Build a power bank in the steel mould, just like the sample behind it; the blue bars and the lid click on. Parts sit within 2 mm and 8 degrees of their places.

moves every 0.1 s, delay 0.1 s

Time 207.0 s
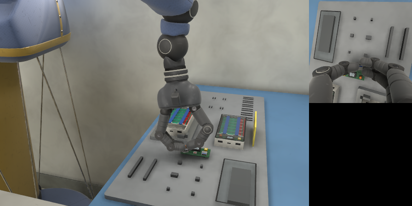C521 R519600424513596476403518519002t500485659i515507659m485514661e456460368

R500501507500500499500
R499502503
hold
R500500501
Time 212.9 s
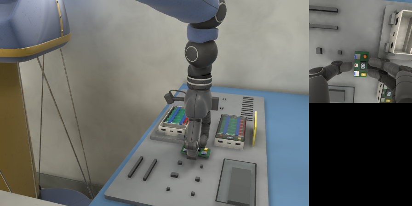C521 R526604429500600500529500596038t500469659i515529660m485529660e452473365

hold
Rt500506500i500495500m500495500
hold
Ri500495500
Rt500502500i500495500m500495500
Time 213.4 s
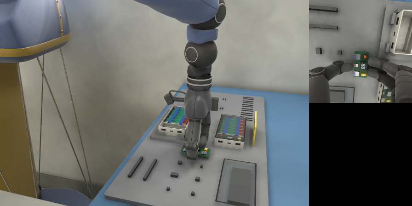C521 R526604429500600500529500596033t500472659i515527660m485527660e452474365

Rt500498500i500499500m500499500
Rt500500498i500499499m500499499
Rt500503498i500498499m500498499
Rt500505498i500496499m500496499
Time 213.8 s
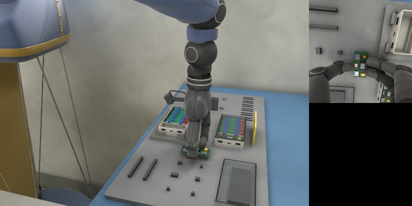C521 R526604429500600500528500596028t500473659i515524660m485524660e452474365

hold
hold
Rt500505498i500495498m500495498
hold
hold
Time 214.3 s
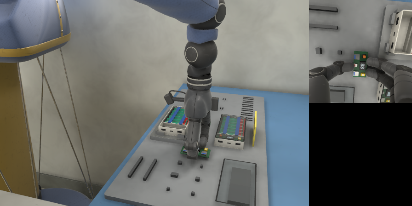C521 R526604429500600500528500596028t500473659i515524660m485524660e452474365

R499495501
R499490501
R498482504
R496477509e499490500
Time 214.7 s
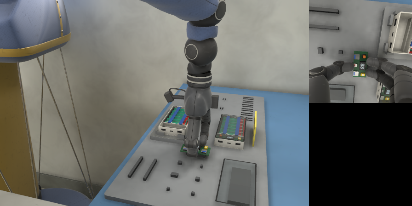C521 R526602429500600500528500596028t500473659i515524660m485524660e452473364

R492478520e503489502
R487483531e509494507
R484489542500501500500e513498509
R481497546e516503511
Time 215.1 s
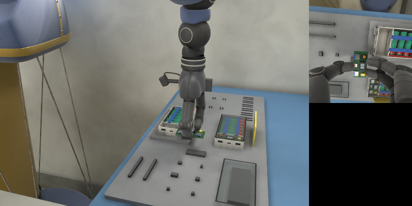C521 R522594439500600500529500596028t500473659i515524660m485524660e453468366

R482498545500501500500e518501513
R483499542
R488499531
R492498519
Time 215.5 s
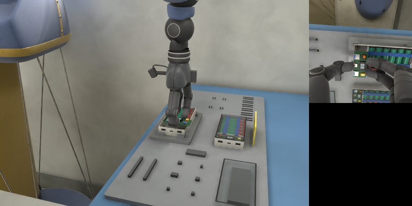C521 R516594455501600500530500595028t500473659i515524660m485524660e461469372

R495499509
hold
hold
hold
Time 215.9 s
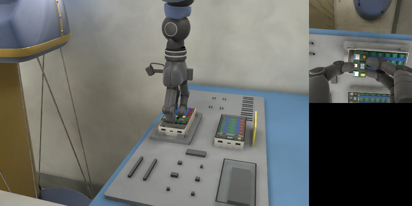C521 R514594460501600500530500595028t500473659i515524660m485524660e463469374

hold
hold
R499498501500500499500
hold
hold
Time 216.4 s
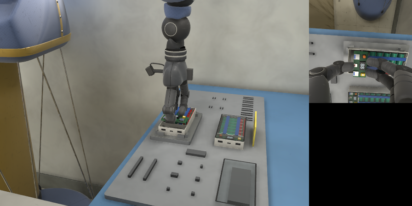C521 R514594460501600500530499595028t500473659i515524660m485524660e463469373

hold
R499500498501500498500
R498502494501500497500
R496502492502501496500
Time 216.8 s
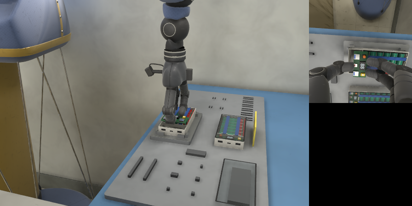C521 R514594459502600501530499595028t500473659i515524660m485524660e462470372

R496502493502501496500
R498502496501500497500
R499502499
R500502501
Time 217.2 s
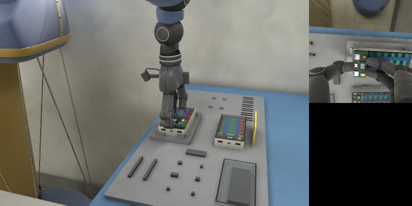C521 R513596456507600503530495595028t500473659i515524660m485524660e456472368

R499502501
hold
R497499500
R497498500
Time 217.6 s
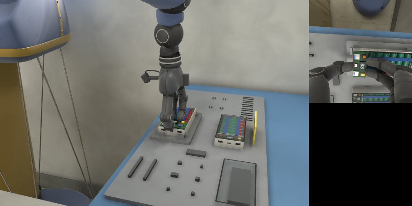C521 R513597456507600503530495595028t500473659i515524660m485524660e456472368

R497498500
R498499501499500502500
R499499501498500504500
R500499502498500504500
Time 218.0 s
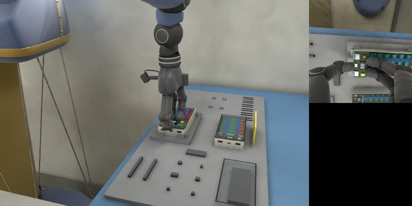C521 R512597456505600502530496595028t500473659i515524660m485524660e456472368

R500499501498500504500
R500500501498500503500
R500501502t500504499i500497499m500497499
Rt500501500i500499500m500499500
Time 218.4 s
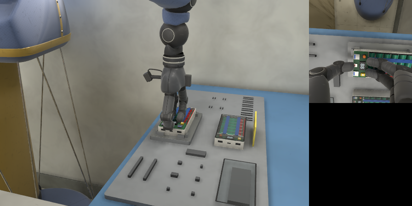C521 R512597456500600500530500595028t500473659i515524660m485524660e460472371

Rt500499500i500501500m500501500
Rt500497500i500502500m500502500
R499498501t500496500i500504500m500504500
hold
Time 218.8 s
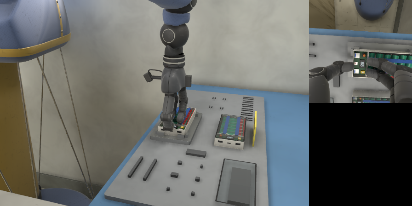C521 R512598456500600500530500595031t500472659i515525660m485525660e461472371

Rt500499500
hold
Rt500501500
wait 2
R499495501
R499491501
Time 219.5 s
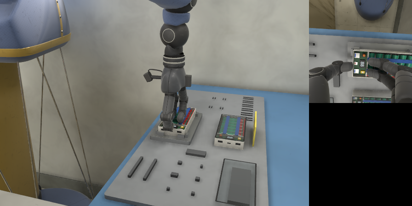C521 R512597456500600500530500595035t500470659i515528660m485528660e461472371

R500489500
R501490498e497492498
R506494491e494494495
R511497482
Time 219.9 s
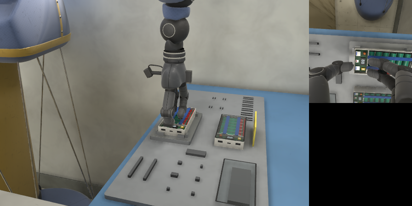C521 R512594455501600500530500595035t500470659i515528660m485528660e460469371

R518498469
R523498459
R527498452
R528498451e486500490
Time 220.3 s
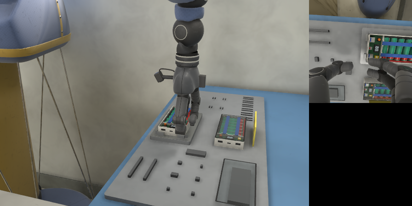C521 R520594443500600500530500595035t500470659i515528660m485528660e455469367

R529498450500500499500e488498492
R528498451e491498494
R528498450500500500500e496499497
R528499451
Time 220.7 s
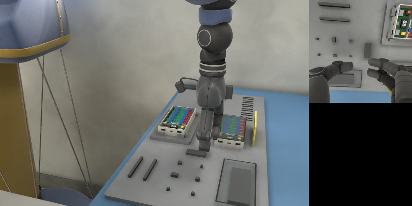C521 R534593419500600501530499595035t500470659i515528660m485528660e450468363

R526499454
R523499460
R516497472
R510498483
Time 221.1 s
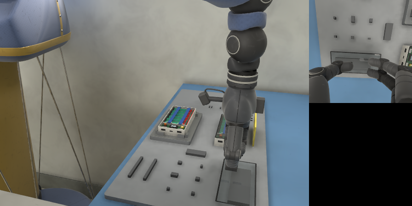C521 R544594400499600502530498595035t500470659i515528660m485528660e450468363

R504498493
hold
hold
hold
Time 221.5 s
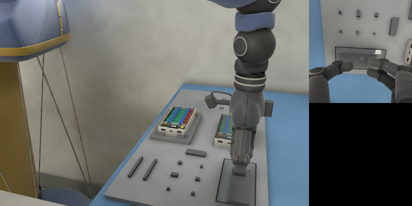C521 R546594397500600501530499595035t500470659i515528660m485528660e450468364

hold
Rt500496502i500504502m500504502
Rt500476511i500524511m500524511
Rt500444510i500558512m500558512
Rt500426498i500572502m500572502
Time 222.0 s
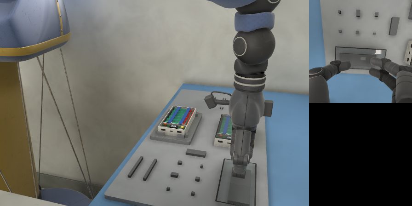C521 R546594397500600501530499595062t500457667i515542668m485542668e450468364

Rt500437488i500561490m500561490
Rt500464487i500534488
Rt500485493i500518491m500518491
Rt500494496i500509495m500509495
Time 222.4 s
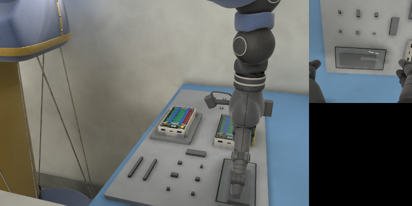C521 R546594397500600501530499595152t500385659i515612664m485612664e450468364

Rt500498498
R499499501t500510509i500489507m500488508
R499502501t500512511
R499506501t500512510i500488508m500488508
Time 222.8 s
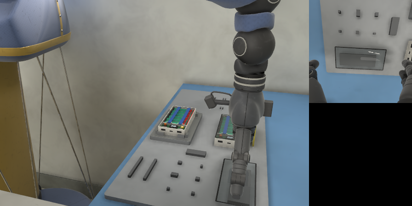C521 R546594397500600501530499595152t500386661i515613664m485612664e450468364

R499511501t500507505i500492505m500492505
R499515500t500503502i500497502m500498501e503508501
R499517501500499500500t500503502m500499501e505509503
R499513501i500498502m500498502e503508501
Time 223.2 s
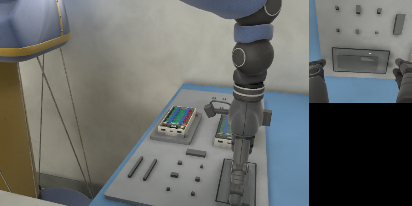C521 R546600397500600501530499595152t500395668i515604670m485603670e451471364

R499508502i500499501m500499501e503506501
R499503501i500498501m500498501
hold
hold
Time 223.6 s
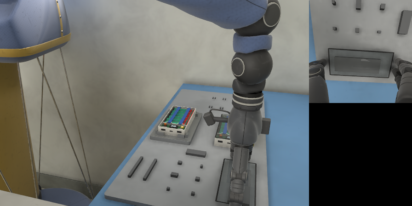C521 R546604397500600501529499596152t500397670i515602671m485602671e452472365

Rt500504503i500497503m500496503
Rt500505503m500496503
Rt500505503i500495503m500495503
Rt500506503i500493503m500494503
Ri500495503
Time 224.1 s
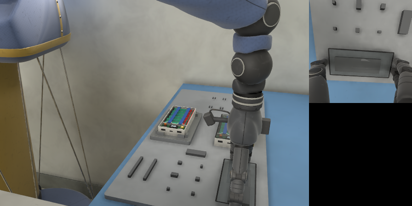C521 R546603397500600501529499596152t500399672i515599674m485598674e452472365

Rt500500499i500499500m500499500
Rt500501500i500499500m500499500
hold
Rt500502502
hold
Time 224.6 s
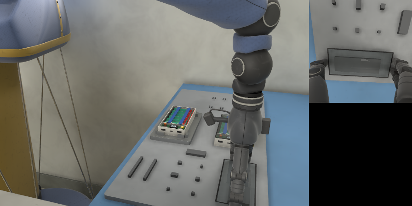C521 R546603397500600501529499596152t500400671i515597674m485597674e452472365

hold
R499495501
R499489502
R498479504
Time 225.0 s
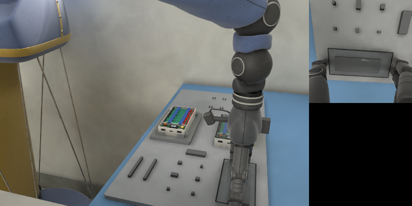C521 R546603397500600501529499596152t500400672i515597674m485596674e452472365

R496471509
R493471519
R489477530
R486486540e504495503
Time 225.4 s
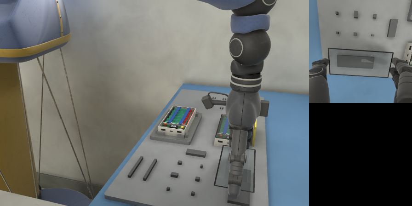C521 R545593401500600501529499596152t500400673i515597674m485596674e450468364

R483494547e506497504
R482497550e509500506
R482498550e511504507
R482498550e513503509
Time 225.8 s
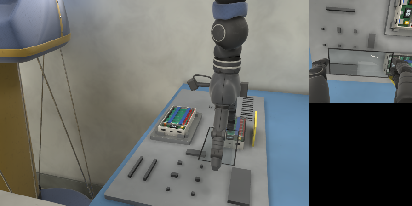C521 R538590419501600501530499596152t500400673i515597674m485596674e452466365

R481499550e513503509
R482499550e515504511
R482498551e517504513
R482499550e518504514
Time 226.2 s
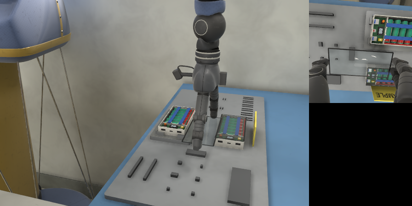C521 R532590437500600500530499596152t500400673i515597674m485596674e458466369

R482499550e519503515
R483499548e520502517
R483499546
R487500537
